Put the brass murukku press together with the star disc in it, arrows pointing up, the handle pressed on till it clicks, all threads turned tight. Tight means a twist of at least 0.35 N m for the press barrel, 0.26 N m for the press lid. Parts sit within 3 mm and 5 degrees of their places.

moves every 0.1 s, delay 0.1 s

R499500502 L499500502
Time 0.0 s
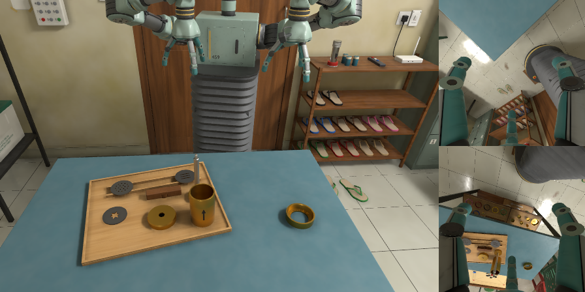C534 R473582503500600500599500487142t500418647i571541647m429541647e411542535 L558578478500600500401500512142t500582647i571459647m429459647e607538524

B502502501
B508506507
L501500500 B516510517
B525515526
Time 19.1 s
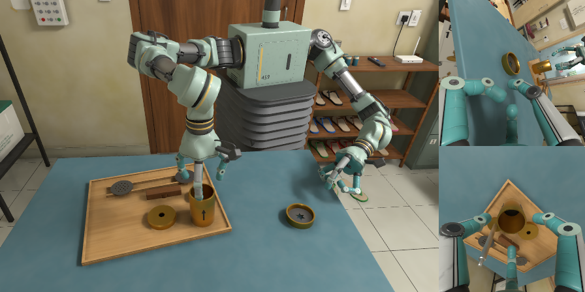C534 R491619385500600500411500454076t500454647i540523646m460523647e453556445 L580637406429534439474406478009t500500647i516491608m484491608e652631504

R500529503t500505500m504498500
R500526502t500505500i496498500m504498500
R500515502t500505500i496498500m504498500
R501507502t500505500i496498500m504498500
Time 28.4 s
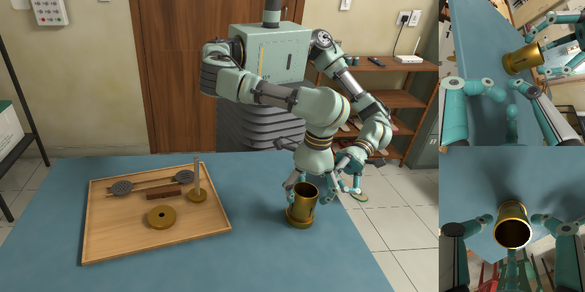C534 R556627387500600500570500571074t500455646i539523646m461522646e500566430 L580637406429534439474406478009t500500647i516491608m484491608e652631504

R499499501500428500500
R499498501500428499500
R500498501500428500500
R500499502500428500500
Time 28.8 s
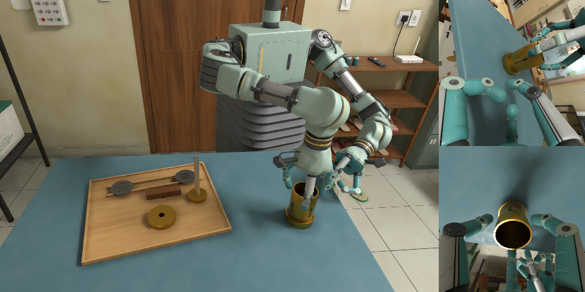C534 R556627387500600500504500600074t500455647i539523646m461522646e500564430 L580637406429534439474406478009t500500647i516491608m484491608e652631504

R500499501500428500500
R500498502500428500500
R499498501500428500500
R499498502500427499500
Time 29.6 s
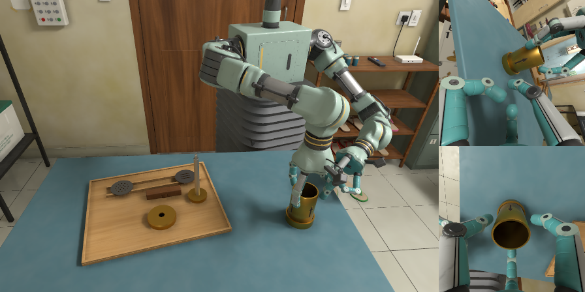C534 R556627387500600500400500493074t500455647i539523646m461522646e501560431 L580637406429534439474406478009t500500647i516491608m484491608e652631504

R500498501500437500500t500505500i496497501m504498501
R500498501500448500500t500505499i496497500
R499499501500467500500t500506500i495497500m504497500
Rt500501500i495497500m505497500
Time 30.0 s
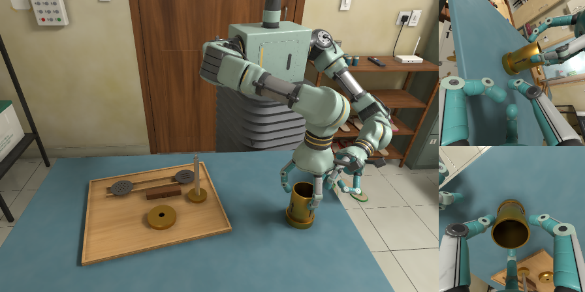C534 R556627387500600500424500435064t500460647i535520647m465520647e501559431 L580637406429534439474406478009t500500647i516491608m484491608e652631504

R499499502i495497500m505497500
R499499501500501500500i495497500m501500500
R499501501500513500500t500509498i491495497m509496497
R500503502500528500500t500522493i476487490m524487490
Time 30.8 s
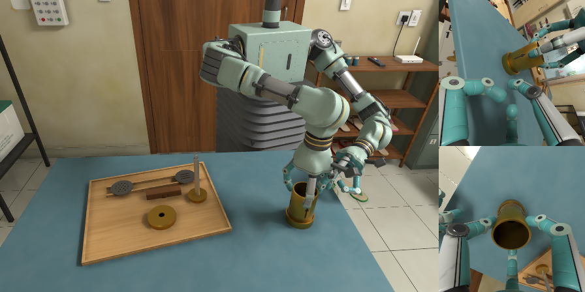C534 R556628387500600500401500487057t500463646i531517646m468520646e501560431 L580637406429534439474406478009t500500647i516491608m484491608e652631504

R499501501500570500500m538475478
R500501501500570500500
R500501501500570500500e502511498
R500501501500570500500
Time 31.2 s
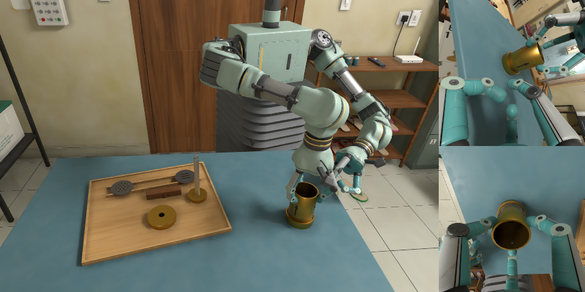C534 R556628387500600500422500563057t500463646i531517646m468520646e500562431 L580637406429534439474406478009t500500647i516491608m484491608e652631504

R500501501500570500500
R500501501500570500500
R500501501499570500500i461480477m537474478
R500501501500570500500
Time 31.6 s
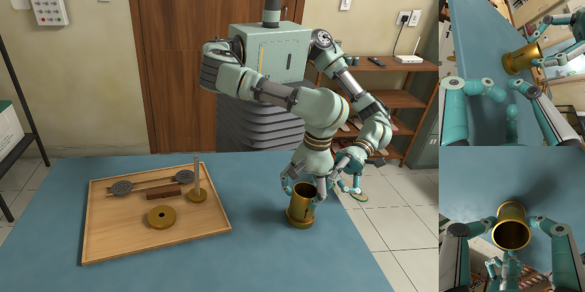C534 R556628388500600500491500600057t500463646i531517646m468520646e500564430 L580637406429534439474406478009t500500647i516491608m484491608e652631504

R499501500500570500500
R499501500500569500500
R499501500500570501500
R499501500500570501500
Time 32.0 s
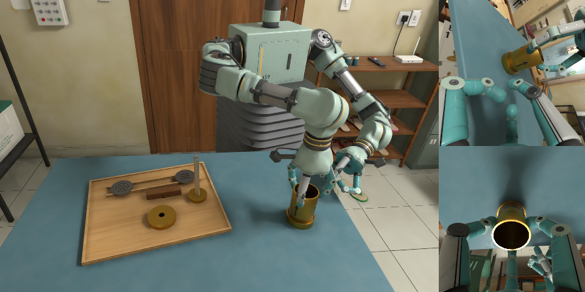C534 R556628388500600500573500568057t500463646i530518646m467519646e499566430 L580637406429534439474406478009t500500647i516491608m484491608e652631504

R499501500500570500500
R499501501500570500500
R498501501500570500500
R498501501500568500500
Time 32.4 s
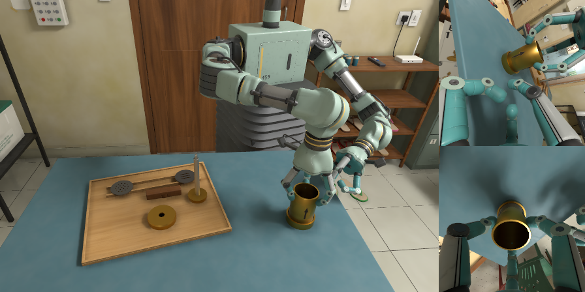C534 R556628388500600500600500505057t500463646i530518646m467519646e499568430 L580637406429534439474406478009t500500647i516491608m484491608e652631504

R498501501500561500500
R498501501500550500500
R498501501500533500500
hold
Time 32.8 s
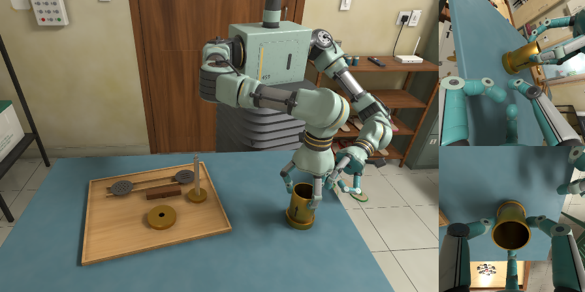C534 R556628387500600500585499447057t500463646i530518646m467519646e499570430 L580637406429534439474406478009t500500647i516491608m484491608e652631504

hold
hold
hold
R498499501t500524491i469484485m530479486
R498498501t500509498i489494497m511492497
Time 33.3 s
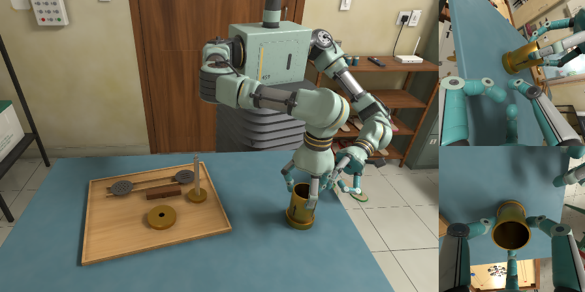C534 R556628387500600500582499443057t500463646i530518646m467519646e499570430 L580637406429534439474406478009t500500647i516491608m484491608e652631504

R498498500t500499500i501500500m499500500
R498497499500498500500t500498500i502501500m499501500
R498497499500486500500t500497500i502501500m498501500
R499498499500470500500t500496500i502502500m497502500
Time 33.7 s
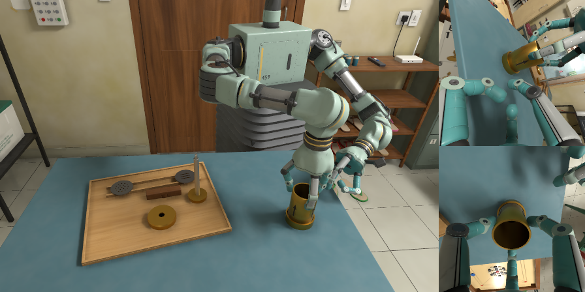C534 R556628387500600500584500446063t500460646i534520646m466521646e499570430 L580637406429534439474406478009t500500647i516491608m484491608e652631504

R500498500500451500500t500494500i505503500m496502500
R500498501500438500500t500496500i506503500
R500498502500430500500i506502500
R500499502500426500500i502500500
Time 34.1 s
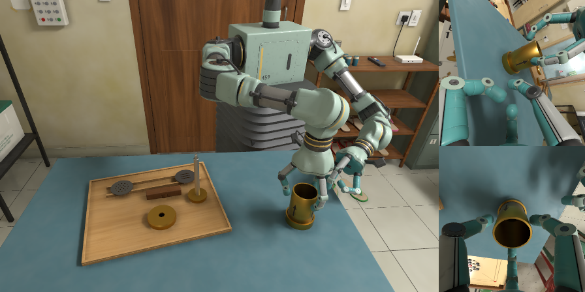C534 R556628386500600500600500496072t500455646i538523646m462522646e499568430 L580637406429534439474406478009t500500647i516491608m484491608e652631504

R500499502500425500500
R500498501500425500500i499499500
R500498501500425500500
R499499501499426500500i499500500
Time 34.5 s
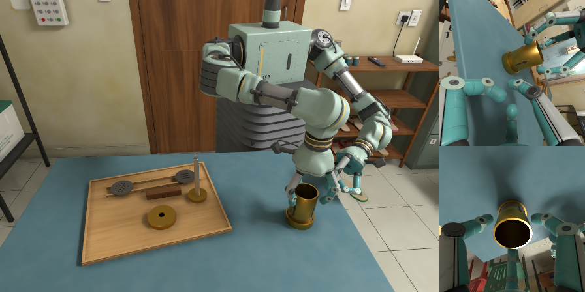C534 R556628387500600501559500581073t500455646i540522646m462522646e500565430 L580637406429534439474406478009t500500647i516491608m484491608e652631504

R500498502499426500500
R499498502500426500500
R500498502500425500500
R499499501500425500500 L499499501
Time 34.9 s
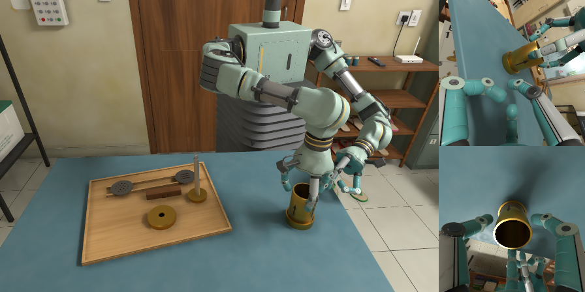C534 R556628387500600500477500597073t500455646i539523647m462522646e500563430 L580637406429534439474406478009t500500647i516491608m484491608e652631504

R500499501500425500500 L495501498
R500499501500425500500 L490503494
R500498502500425500500 L486504491
R499499502500425500500 L485505490
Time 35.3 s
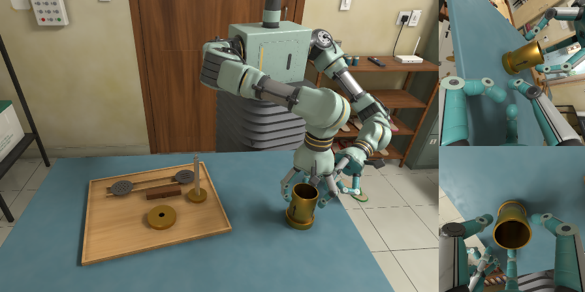C534 R556628387500600500416500554073t500455646i539523647m462522646e501561431 L578638405428534439474406478009t500500647i516491608m484491608e650632502

R499498502500425500500 L484505490
R499499501500427500500t500504500i496498500m503498500 L484505490
R500498501500435500500m504497500 L485505490
R500499501500447500500t500504500i496497500 L485505489
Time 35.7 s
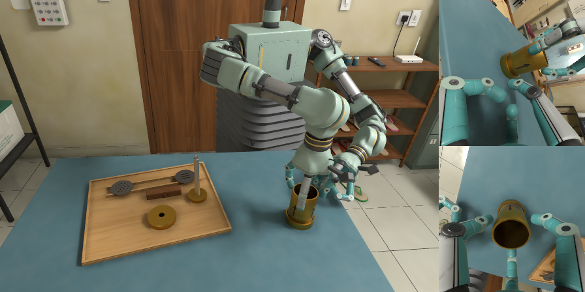C534 R556628387500600500404500472070t500457646i538522647m463522646e501560431 L573641401428534439474406478009t500500647i516491608m484491608e645632499

R500499501500466500500t500504500i496497500m504497500 L485504489
R500499502t500504500i496497500m504498500 L484502489
Rt500499500i496498500m500500501 L486502490
R500499502500501500500i495498500m500501500 L488502491
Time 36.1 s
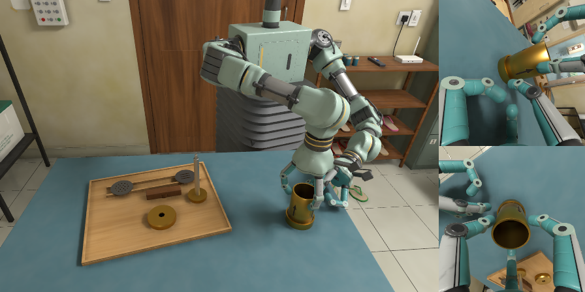C534 R556628387500600500422500437062t500460646i533519647m465519647e501560431 L567642396428534439474406478009t500500647i516491608m484491608e640632495

R500504501500514500500t500505499i493496498m508496498 L491503494
R500508502500529500500t500520495i478487491m524487491 L495504497
R500508502500547500500t500531489i465480481m537479481 L498506500
R500506502500559500500t500533487i461480478m539476478 L499508501
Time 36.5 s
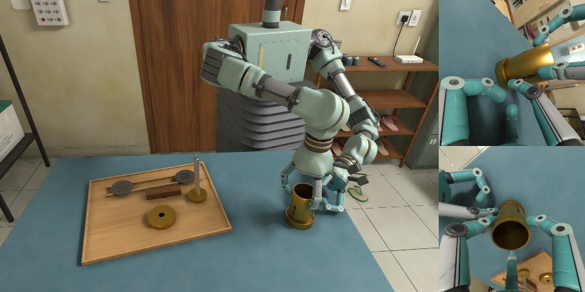C534 R556629386500600500412500453058t500462646i531517646m468520646e501561431 L565644394429534439474406478009t500499646i516491608m484491608e637632494

R500505502500567500500 L499508501
R500505501500571500500t500530488 L499508501
R500505501500572500500m537474479e502511498
R500505501501572500500e502514498
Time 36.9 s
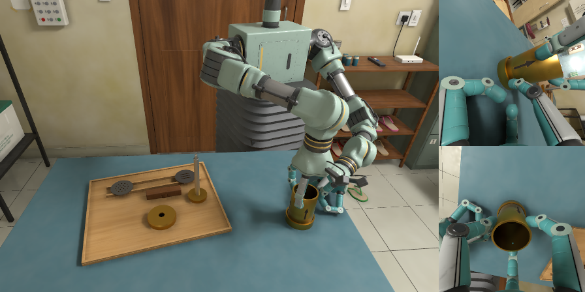C534 R556629387500600499407500537057t500464645i531517646m469521645e501562431 L565645395428533439475406479010t500502647i516491608m484491608e637633494

R500505501501572500500e501512499 L498506500
R500505501500572500500e502511498 Lt500497499
R501505501500572500500i460481478 Lt500496499
R501505501500572500500 Lm499499501
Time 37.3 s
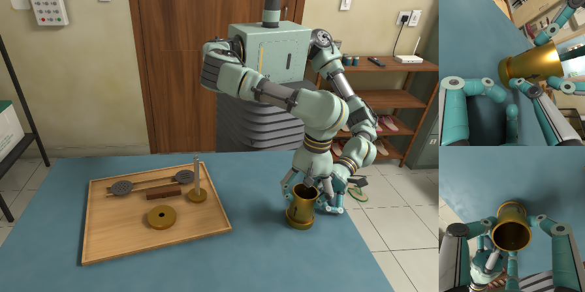C534 R556629387500600500464500593057t500464645i531517646m468521645e501565430 L565645395428533438475406479010t500502647i516491608m484491608e636633494

R501505501500572500500 Lt500496499
R501505501500572500500 Lt500495498
R501504500500572500500
R501505500500572500500i460482479m536473479 Lt500495498
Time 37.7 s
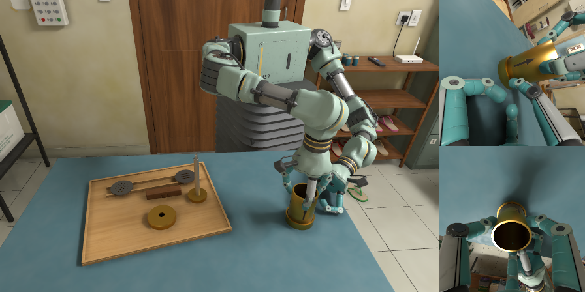C534 R556629387500600500545500589057t500463645i531517646m468521645e500567430 L565645395428533438475406479011t500502648i516491608m483490609e637633494

R501505500500572500500
R500505499500570500500i459482478 Lt500494497
R500504499500562500500
R500504499500553500500 Lm500500499
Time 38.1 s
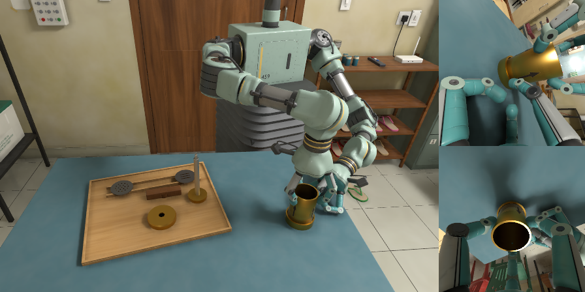C534 R556629387500600500595500530057t500463645i531517646m468520645e500569430 L565645395428533438475406479010t500501647i516491608m483490609e636633494

R500504499500542500500 Lt500494497
R500504499500534500500 Lm501500499
R500504500500529500500i458485478 Lt500493497
R500504500500526500500 Lt500493496
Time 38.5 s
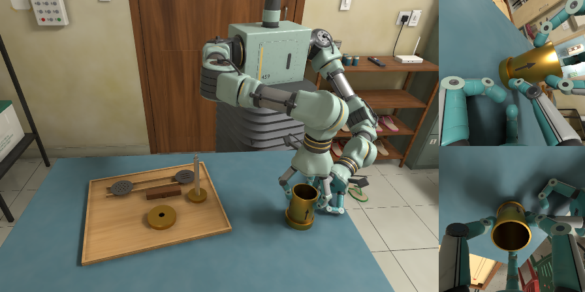C534 R556629387500600500600500492057t500462645i532515645m470520645e500570430 L566645394429533438475406479010t500501648i516491608m483490608e637633494

R500504500500519500500t500532488i457487479m534473480
Lt500493496
Lm500500501
Ri457488478m533472479 Lt500493496
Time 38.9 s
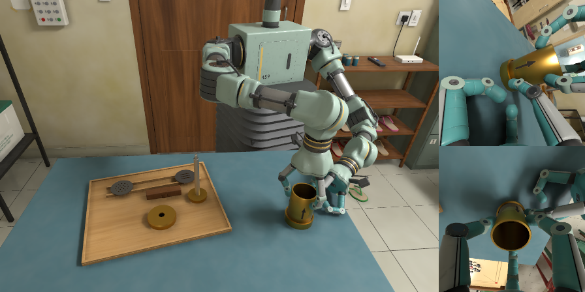C534 R556629387500600500596500474057t500462645i533515646m470520645e499570430 L566645394429533438475406479010t500501647i516491608m484490608e637633494

Lt500493496
hold
Rt500532487i456489478 L494503502
R500502498m532471480 L494497502
R500501498t500517495i476492492m519486493 L498492505t500493496
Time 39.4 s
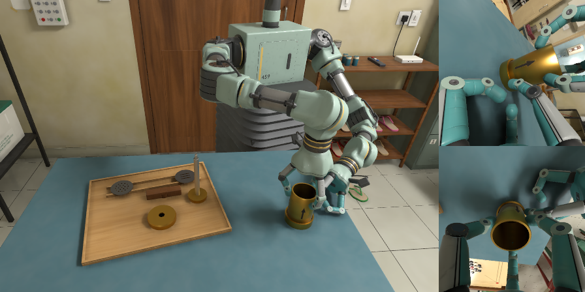C534 R556629387500600500596500473057t500462645i532515645m470520645e500570430 L566645394429533438475406479009t500500646i516491608m484490609e637633494

R500499498t500500501i500499500m501500500 L506490511
Rt500498500i503498500m502502500 L515489515
R499498501t500497500i504499500m500502500 L519488519t500503502
R499493502t500497500i503500500m498502500 L520488520t500505503
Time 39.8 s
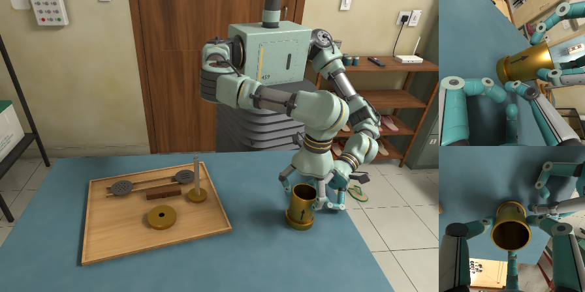C534 R556629386500600500596500472062t500459646i535517646m468521646e500570430 L569642398429534439474406478013t500494643i516491608m484490609e642632496

R499483502t500496500i505503500m495503500 L520488521t500506503
R493472504500497500500i505505500m495502500 L520488520
R482462506499491500500i503505501m496501501 L520489520t500502501
R466459511500482500500t500509501i490498501m507494501 L517491517
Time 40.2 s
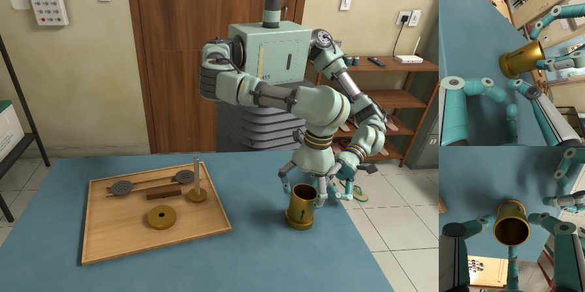C534 R555624387500600500596500473071t500456646i539520646m463523646e497566430 L575639403429534439474406478009t500500646i516491608m484490609e650632502

R449461515500474500500t500511501m509493501
R437466518500469500500t500511501i489495500m510493500
R431472519500466500500t500512500i489494500m511493500
R429477520500466501500t500504499i495497499m505497499
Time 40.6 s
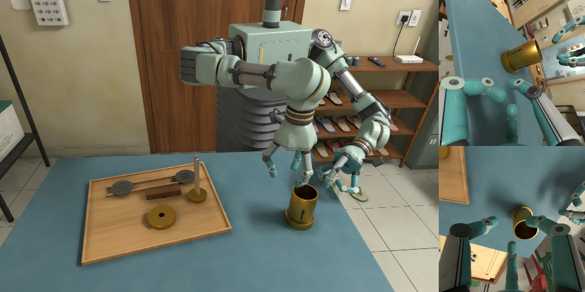C534 R538611391501600499600499503050t500467647i529517647m471517647e478557434 L578637407429534439474406478009t500500647i516491608m484490609e652631504

R428481521501466501500t500514495i482489493m518490493 L500498501
R428483521501466501500t500503499i498498499m502499499
R428485521501465500500t500512496i486492494m514492494
R429488521500465500500t500497502i504503503m496502503
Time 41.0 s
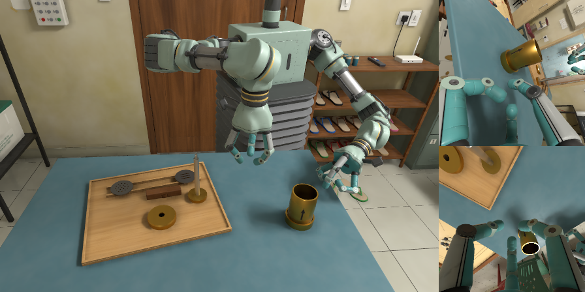C534 R514605398500600500591500541026t500477644i517510644m483510644e457554444 L578637407429534439474406478009t500500647i516491608m484490609e652631504

R431491521500465500500t500504499i493496498m507496498
R440495518500468501500t500513495i484491491m516490491
R454499514501472501500t500498502i505503502m495503502
R471501510501480501500
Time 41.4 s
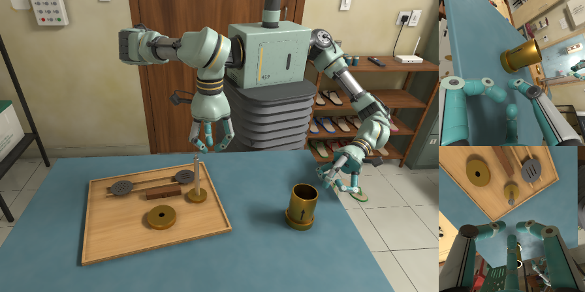C534 R489603404501600500565500576003t500487642i507504640m493504640e441555455 L578637407429534439474406478009t500500647i516491608m484490609e652631504

R486501505500488501500t500489505
hold
hold
hold
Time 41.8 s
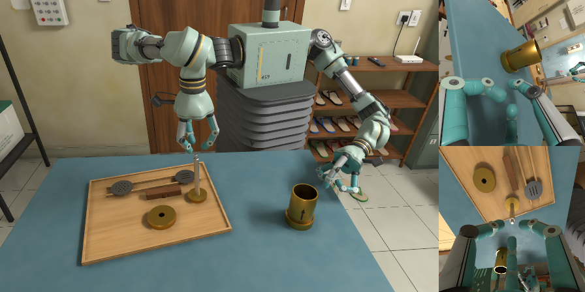C534 R486603405500600500557500582031t500476647i520512646m480512646e438555457 L578637407429534439474406478009t500500647i516491608m484490609e652631504

hold
hold
R501498502
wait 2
R502508502
R502519502t500505500i497498501m503498501
R501529502t500506500
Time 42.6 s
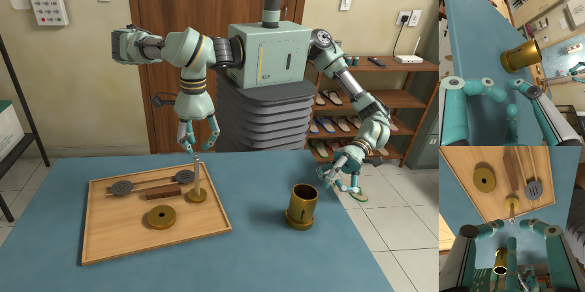C534 R486607406500600500557500582029t500478647i520512647m480512647e438557457 L578637407429534439474406478009t500500647i516491608m484490609e652631504

R501532502i496498500m504498500
R500527502t500506500i495497500m505497500
R501520502t500506500i495497500m505497500
R501510501t500506500i495497500m505497500
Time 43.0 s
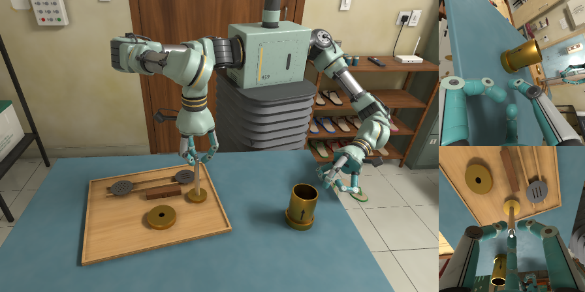C534 R486616406500600500557500582016t500485647i515509647m485509647e437561456 L578637407429534439474406478009t500500647i516491608m484490609e652631504

Rt500506500i495497500m505497500
Rt500500499i495497499m505497499
R500499502i499499499m505497499
Rt500506497i494497497m505497497
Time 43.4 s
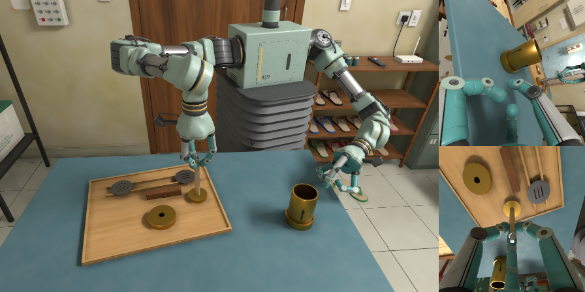C534 R486617406500600500557500582011t500486647i512506647m489506647e437562456 L578637407429534439474406478009t500500647i516491608m484490609e652631504

Rt500516493i485492491m514492491
Rt500519491i480489487m519490487
hold
Rt500515492i481488488m518489488
hold
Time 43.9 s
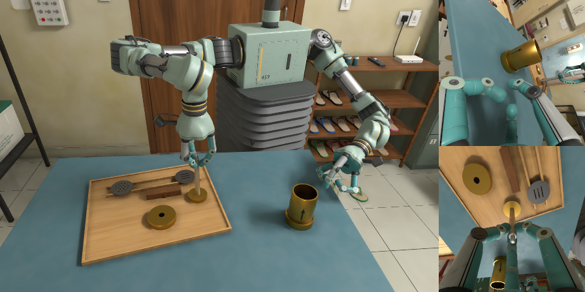C534 R486617406500600500557500582008t500489646i511507646m490507646e437562456 L578637407429534439474406478009t500500647i516491608m484490609e652631504

R503493501
R506484500
R519474496500496500500
R538465491500488500500t500517490i479487485m520487485
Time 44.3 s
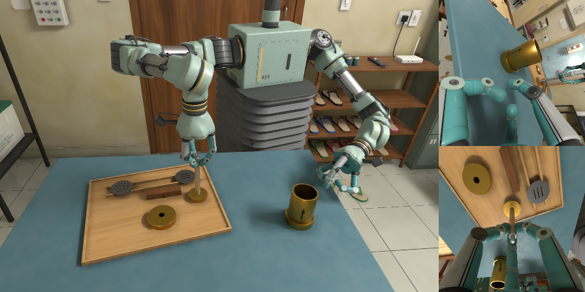C534 R487615405500600500557500582008t500489646i511507647m490506646e438560455 L578637407429534439474406478009t500500647i516491608m484490609e652631504

R556460486500478500500t500519489i477485483m523486483
R569460483500469500500t500521488i475484481m525485481
R575462482500463500500
R577465481500460500500
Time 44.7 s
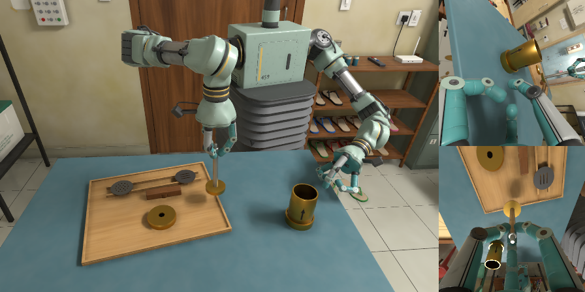C534 R508602399500600501528499596007t500490646i511507646m490506646e456550445 L578637407429534439474406478009t500500647i516491608m484490609e652631504

R578468481499459500500
R578470481499459499500
R579474481499459499500
R578478481499459499500
